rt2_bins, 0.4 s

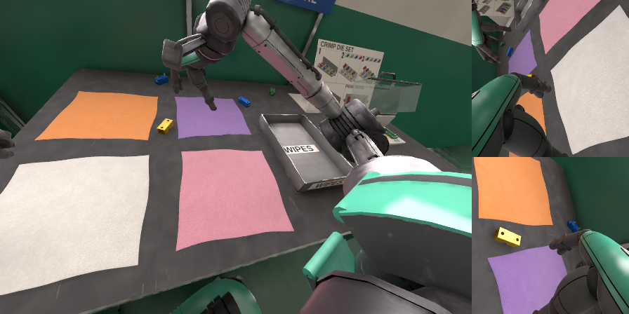R 561 -229 135, 11 -28 -95, 93 36 1, 96, tips 15 -12 123, 24 105 124, 6 106 125, -10 40 66, -21 39 59. L 520 149 130, 30 -6 -95, 18 98 0, 96, tips 15 12 123, 24 -105 124, 6 -106 125, -10 -40 67, -21 -39 60. Base. Head -37 33. Camera 203 -54 343, 47 -51 -72, -58 -79 19

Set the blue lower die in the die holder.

0 128 128 128 128 128 128 0 128 128 128 128 128 128 128 128 128 128 128 128 128 128 128 128 128 128 128 128 128 0 128 128 128 128 128 128 128 128 128 128 128 128 128 128 128 175 104 142 128 128
